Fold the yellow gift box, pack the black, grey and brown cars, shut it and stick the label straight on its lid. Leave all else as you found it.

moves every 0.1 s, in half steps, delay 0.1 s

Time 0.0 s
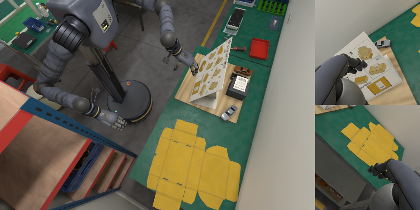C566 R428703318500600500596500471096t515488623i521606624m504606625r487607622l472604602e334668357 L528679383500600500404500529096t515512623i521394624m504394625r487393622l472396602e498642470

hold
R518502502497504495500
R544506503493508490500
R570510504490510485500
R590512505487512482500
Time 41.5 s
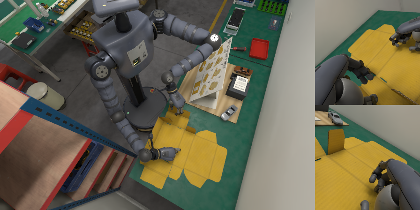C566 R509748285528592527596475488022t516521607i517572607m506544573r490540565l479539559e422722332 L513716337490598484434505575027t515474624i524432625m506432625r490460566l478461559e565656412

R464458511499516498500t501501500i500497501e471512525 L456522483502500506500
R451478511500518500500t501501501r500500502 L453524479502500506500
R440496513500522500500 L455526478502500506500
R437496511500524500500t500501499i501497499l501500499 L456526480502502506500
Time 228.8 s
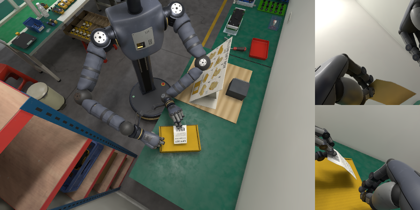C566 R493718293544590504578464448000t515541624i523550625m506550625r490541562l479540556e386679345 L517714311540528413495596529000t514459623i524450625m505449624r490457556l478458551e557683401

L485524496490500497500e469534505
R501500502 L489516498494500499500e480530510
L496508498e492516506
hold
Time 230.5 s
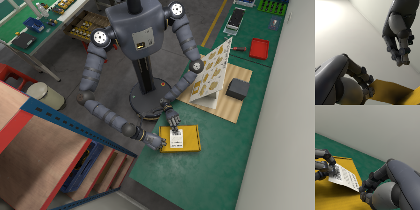C566 R496720292544590504578464448000t515541624i523550625m506550625r490541560l479540554e389680345 L514723308537528411498595530000t514459623i524450625m505449624r490457556l478458551e549692402

R507508495 L500518507511500502500
R505504497 L501510504507500500500
R503502498
L500500500
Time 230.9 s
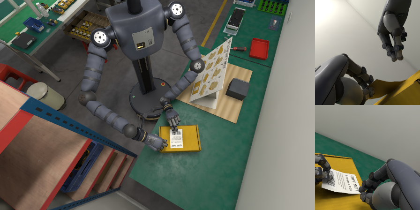C566 R497722291544590504578464448000t515541624i523550625m506550625r490541560l479540554e391681345 L514727310537535414497593537000t514459623i524450625m505449624r490457556l478458551e551692403

hold
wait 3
L500500503
hold
hold
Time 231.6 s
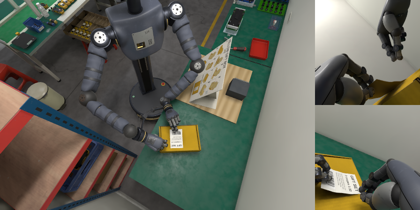C566 R497722291544590504578464448000t515541624i523550625m506550625r490541560l479540554e391681345 L514727310537535414498593537000t514459623i524450625m505449624r490457556l478458551e551692403

hold
R524506500 L500502503
R550512498 L500504503
R569518497 L501506504
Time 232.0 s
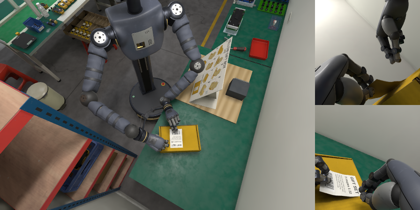C566 R501723291544590504578464448000t515541624i523550625m506550625r490541560l479540554e393682344 L513728311537535414498593537000t514459623i524450625m505449624r490457556l478458551e551692403

R575522495 L502506503
R556528499 L501504502
R529532499
R509528499
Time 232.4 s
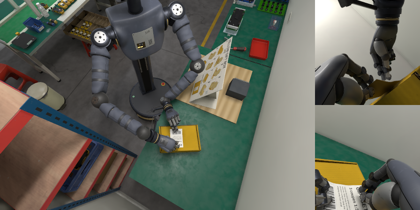C566 R514727290544590505578464449000t515541624i523550625m506550625r490541560l479540554e407685343 L514729311537535414497593537000t514459623i524450625m505449624r490457556l478458551e551693404

R501518502e506502501
R498512501
R500506500 Lt500485494i497510496
R501506502t501504499r500500499
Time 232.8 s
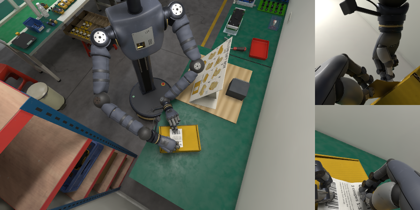C566 R515732290544590504578464448000t515541624i523550625m506550625r490541560l479540554e410686344 L514729311537535414498593537000t514460623i524450625m505449624r490457556l478458551e550693404

R498508501t501512495i499494497m500495497
R498510501t502521491i497489495m499490494l500500499
Rt503523489i497488495m499489494r499501498l500501498
R500510503
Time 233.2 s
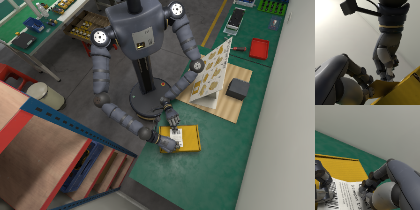C566 R515732290545589504578463448000t515544623i523550625m506550624r490541560l479540554e410687344 L514729311537535414498593537000t514460623i523450625m505449624r490457556l478458551e550693404

Rt503521490r500501498l500501498
Rr500501498 L500500500
Rr500501498
R500510503 Lt501488496i498508497m500507496
R500512503i495490495l500500499 Lt500496499i499503499m500502499
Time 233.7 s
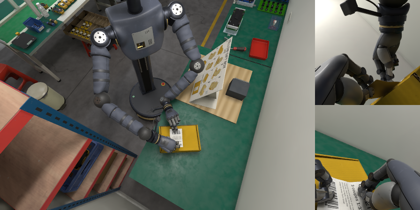C566 R515732290545589504577463448000t516544623i525549625m508549624r490543556l478541551e410687344 L514729311537535414498593537000t514460623i523450625m505449624r490457556l478458551e550693403

R501514504t501514494i496493497m498493497r500501498l500501498 Lt500501500i500499500m500499500
Rt500504498i498497499m498498500 Lt500502500i500497500m500498500
R499516506t500499500i500499500m498501501 Lt500503500i500496500m500497500
R499518506r500499502l501499502 Lt500504500i500495500m500495500
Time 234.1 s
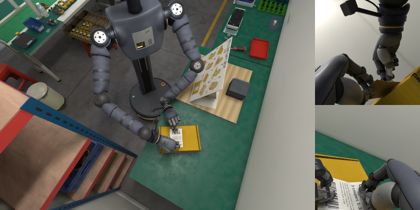C566 R515732290545589503577463448000t516544623i524550626m507549624r490544555l478542550e410687344 L514729311537535414498593537000t514461624i523449625m505448625r490457556l478458551e550693403

Rr500498504l501498503 Lt500508500i500490500m500492500r500500503l500501504
R498518504t501509496i498494497m499496498r500498504l501498504 Lt501509500r500501503l500501503
Rt502518492i497490495m499491496 Lt501508500m501495501r500502507l501502506
Rt503522490i496489495m499489495r500501499l500501500 Lt501506500r500501503l501501503
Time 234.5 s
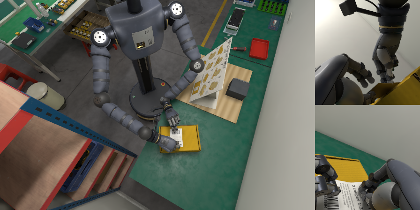C566 R515732290545589503577463449000t515544623i524550625m505550624r490542559l479540553e410687344 L514729311537535414498593537016t514470624i523439625m505439624r490458559l478459554e550693404

R497518502t503520491l500501498 Ll500500503
Rr500501498 Lt501501500r500500502l500500502
Ri497487494r499501498 Lt500500501
R493520500l500501499 L499502498
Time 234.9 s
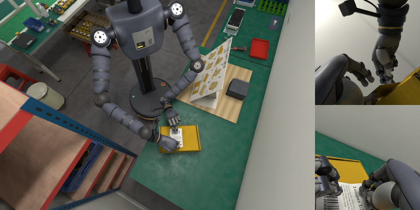C566 R516732291545589503577463449000t514549621i523551626m502548623r490543557l478541552e410687344 L514728311537535414498593537021t515473624i523438625m506438625r490459563l478460558e550693404

L497500500t500499501r500500502l501500501
Rt503512494i497491496m503493497r500501498l500501499 L498498501r500500502
Rt502504498i498495498m503497499r500501498l500501498 L500498503t500498500
Rt500495501i500499500m503501501r500501498 Lt500498500
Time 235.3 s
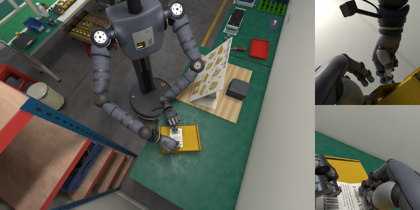C566 R515732290545589503577463449000t515549621i524550625m504548623r490544555l478542550e410687344 L514728312537535414498593537020t515473625i523438625m506438625r490459565l479461559e551693404

Rt499495501i500499500m500501502r500499501l501499501 L501500504t500497499r500501501
R498518504m500501502r500498503l501498503 L502500506
Rt499496501r500498504l501498504 L500500507e503494498
Rm500502502r500499504 Lt499498499
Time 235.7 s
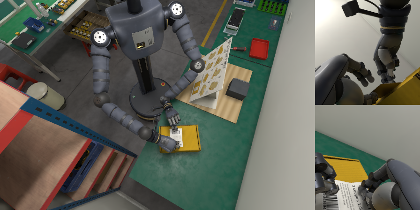C566 R515732290545589503577463449000t516545622i525551626m505548623r490542557l478541551e410687344 L514728312537535414498593537019t516472625i523438625m506438625r490460566l479461559e551693404

Rt499497500l501499502 L498500504t498497499
hold
Lt499498500
Rt500497501i500499500m499502502l500500501 Lt500499500
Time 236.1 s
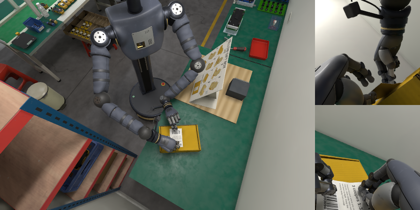C566 R515732291545589503577463449000t516545621i525551626m505548623r490542560l479540554e410687344 L513728313537535414498593537016t515469624i523438625m506438625r490460566l479461559e551692404

hold
hold
L504504495
hold
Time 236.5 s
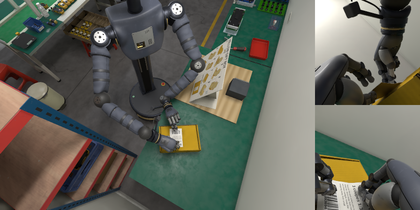C566 R515732291545589503577463449000t516544621i525551626m505548623r490542560l478540555e410687344 L513728313537535414498593537016t515469624i523438625m506438625r490460566l479461559e552692404

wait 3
L500502500
L500504503
Rm500502502 L501504504
L502502503
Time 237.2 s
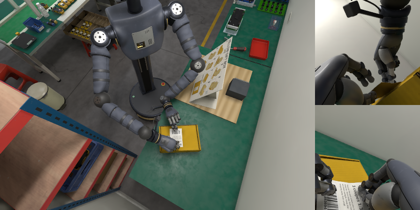C566 R515732291545589503577463449000t516544621i525551626m505548623r490542560l478540555e410687344 L514728313537535414498593537016t515469624i523438625m506438625r490460566l479461559e552692404

L501502502
L500502503
L501502504
Ri499499499 L501502504
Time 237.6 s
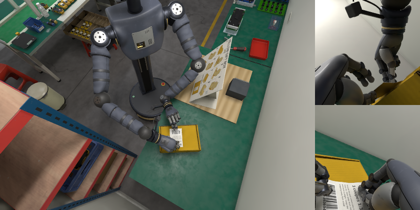C566 R515732291545589503577463449000t516544621i525551626m505548623r490542560l478540555e410687344 L514728315537535414498593537016t515469624i523438625m506438625r490460566l479461559e552693404

L501502504
hold
hold
hold
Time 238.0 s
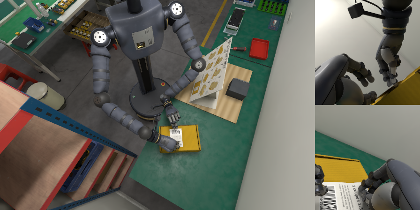C566 R515732291545589503577463449000t516544621i525551625m505548623r490542560l478540555e410687344 L514728316537535414498593537016t515469624i523438625m506438625r490460566l479461559e553693405

R497514502i499498500 L500496503t500509500i500491500m500491500
R497510502 L500490510t500516500i500485500m500484500
R497504507t499498501 L503488515t500514500i500486500
R498498511 L506486518
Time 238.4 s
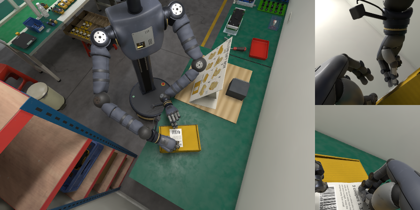C566 R515732291545589504578463449000t516543622i524551626m505549624r490542560l478540555e409687344 L514727317537535414498593537031t515476624i523430625m506430625r490460566l479461559e554692405

R499498516 L505484521
R500500517t501500500m501499500 L507482524
R500504517 L507482524
R499510513t501501500 L509484523e519488506
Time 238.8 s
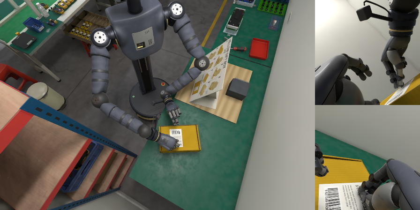C566 R515732294544590504578464448000t515542622i524550626m505550625r490542560l478540555e407686344 L515724322537535414498593537047t515484624i523422625m506422625r490460566l479461559e558691407

R499510508i500498499 L508488519e515488504
R497512507 L508492511
R499508508 L505496507
R499504513m500498499 L502498503
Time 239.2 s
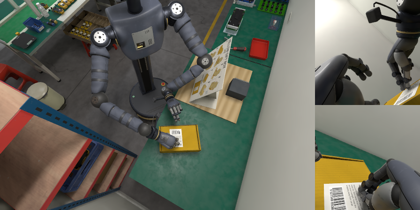C566 R515732295545589504577463448000t515542622i524550626m506550625r490542560l478540555e406686344 L517721326537535414498593537047t515484624i523422625m506422625r490460566l479461559e562689409

R500502517
R500502520
R500504520
R498508518
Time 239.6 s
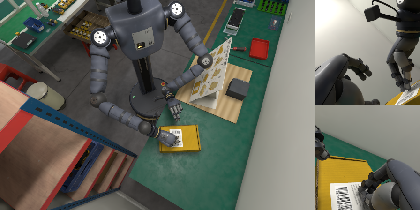C566 R514732298544590504578464448000t515542622i525550625m506550625r490542560l478540555e404686344 L517721326537535414498593537047t515484624i523422625m506422625r490460566l479461559e563689409

R499510513
R499512508m500498500
Ri499498499
R500512507
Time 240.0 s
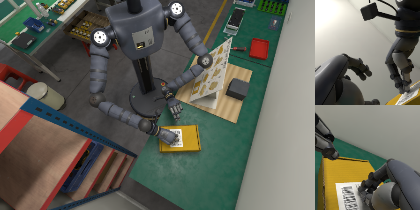C566 R514732301545589503577463449000t515542622i525550625m506551625r490542560l478540555e403687345 L517720326537535414498593537047t515484624i523422625m506422625r490460566l479461559e563688409

R500508510
R500504514t501501500
R500504517i499498500
R500504520m500498499
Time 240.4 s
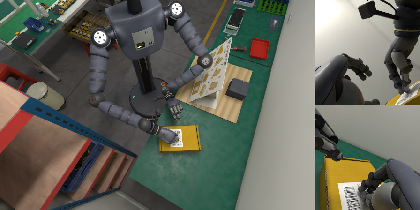C566 R514732302544589504578464448000t515542622i525550625m506550625r490542560l478540555e402687345 L517721326537535414498593537047t515484624i523422625m506422625r490460566l479461559e563689409

R498506518
R498510514
R499512508
R500512507
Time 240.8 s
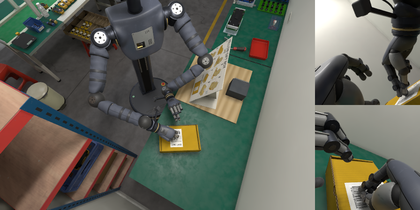C566 R514733306545589504578463449000t516542623i524550626m506550625r490542560l478540555e401688346 L517721326537535414498593537047t515484624i523422625m506422625r490460566l479461559e563689409

R500508510
R499504513
R499504516
R498506518e494502502
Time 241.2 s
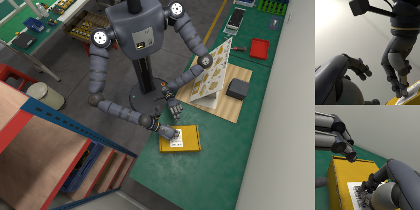C566 R514733307544590504578464449000t516542623i524550626m506550625r490542560l478540555e400689346 L517721326537535414498593537047t515484624i523422625m506422625r490460566l479461559e563689409

R498510518
R499512516
R501514512t501502500
R501516509
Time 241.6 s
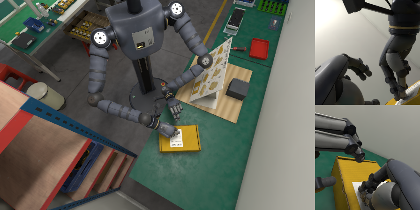C566 R514733310545589503577463449000t516542623i524550626m506550625r490542560l478540555e399690347 L517721326537535414498593537047t515484624i523422625m506422625r490460566l479461559e563689409

R500516507
R500514507
R499512508
R499508508
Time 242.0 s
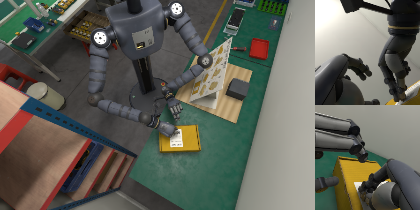C566 R514733312545589503577463449000t516542623i524550626m506551625r490542560l478540555e399690347 L517720326537535414498593537047t515484624i523422625m506422625r490460566l479461559e563689409

R500506507
hold
hold
hold
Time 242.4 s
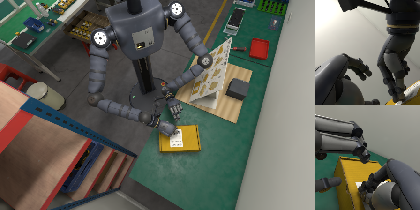C566 R514733313545589504578463449000t516542623i524550626m506550625r490542560l478540555e398690348 L517721326537535414498593537047t515484624i523422625m506422625r490460566l479461559e563689409

hold
hold
L500498503
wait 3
R510506503
R521504505
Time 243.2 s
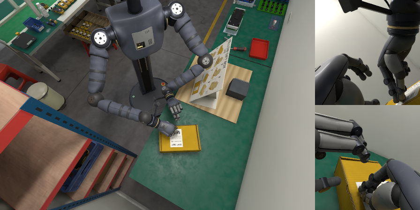C566 R514733313545589504578463449000t516542623i524550626m506550625r490542560l478540555e398690348 L517720327537535414498593537047t515484624i523422625m506422625r490460566l479461559e563688409

R528506505
R528508502
R522510496
R514510492i499496499m500500501
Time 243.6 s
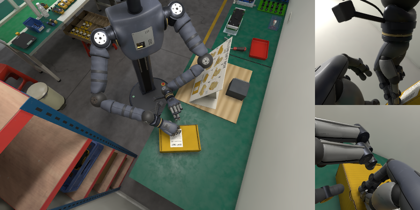C566 R518733313544590504578464448000t516542623i524550626m506548624r490542560l478540555e403692348 L517720327537535414498593537047t515484624i523422625m506422625r490460566l479461559e563688409

R510508483t501511496i498492497m500498500r500500501
R506506471t502520492i497490496m500495498r500500499l501500499
R503504466t502523490i496489495m500493497r500501498l501501498
R500504466
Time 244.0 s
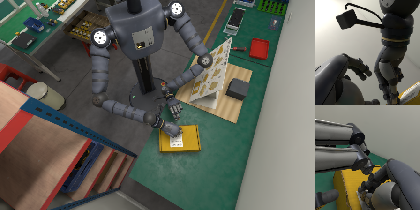C566 R521733310544590504578464449000t516543623i525549625m506545622r490542560l478540555e406690346 L517720327537535414498593537047t515484624i523422625m506422625r490460566l479461559e563689409

R500506468t501518492i495490495m499495497r500501497l500501498
R501508470t501520490i495488494
R501508470l500501498
R500504468
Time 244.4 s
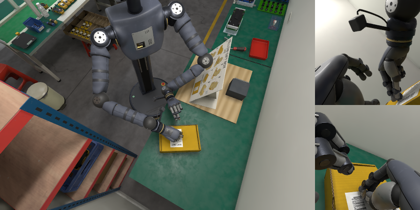C566 R521733304545589504578464449000t517545623i524551626m507545622r490543557l478541552e408687344 L517720327537535414498593537047t515484624i523422625m506422625r490460566l479461559e563689409

R500504466r500500499
R500504466t499511495i497492497m498498500r500501498l500501498
R501506467t498503499i498496499m498502502
R501506470t498497500i499499500m499504503l500500499e518496497
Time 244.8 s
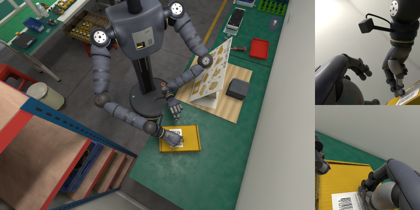C566 R521732297544589504578464448000t517546622i525551626m506545622r490543556l478542550e411686344 L517720327537535414498593537047t515484624i523422625m506422625r490460566l479461559e563689409

R497508475t498497500r500499502l501499502
R494510482r500499503l501498504
R483506487m500504503r500498504
R473504490t499499500l500499503
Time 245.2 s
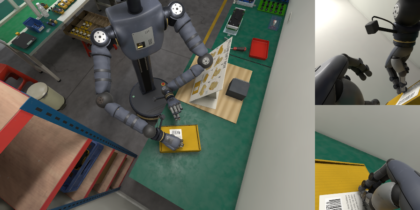C566 R521732293545589504578464449000t516543622i525551626m505546622r490543557l478541551e414686343 L517720327537535414498593537047t515484624i523422625m506422625r490460566l479461559e563689409

R463504492m499503502r500499502
R457506494i500496499
R460508499i500498499
R467510502m501498499
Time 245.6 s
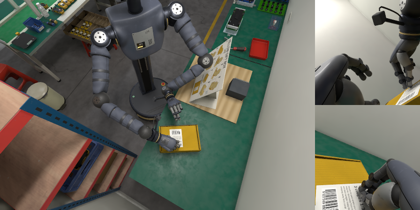C566 R515732292545589504578464448000t515542622i524551626m505551626r490541559l478540554e408686344 L517720327537535414498593537047t515484624i523422625m506422625r490460566l479461559e563689409

R476512505t501509496i498496498m500493496r500500501l501500501
R484512509t502515494i497491497m500487494r499500500l501500500
R490510517t502510496i497492497m500486493r500501498l500501498
R493510525t501499501i499499500m502496499
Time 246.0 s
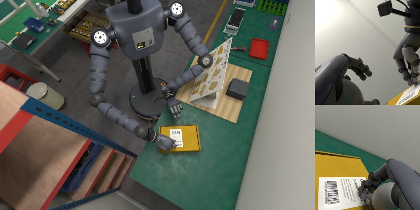C566 R510732293545589504577463449000t514545621i525549625m504552626r490541560l479540555e403686344 L517720327537535414497593537047t515484624i523422625m506422625r490460566l479461559e563689409

R495508531t501497501i499501500m502499499r500501498e482492498
R497508534t501498501i500502501m501499500l501500500e483492500
R502510533r500500501l501499501e487498502
R500510532i501501500r500499502
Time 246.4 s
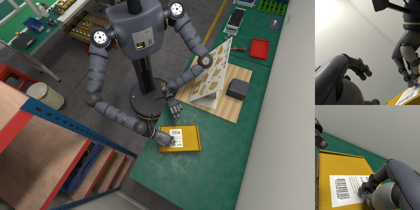C566 R508732298545589503578463449000t514543622i524549625m506551625r490542558l478541553e399685344 L517720327537535414498593537047t515484624i523422625m506422625r490460566l479461559e563689409

R499510530l500499502
R498508528t500499500
R498508531
R499508533
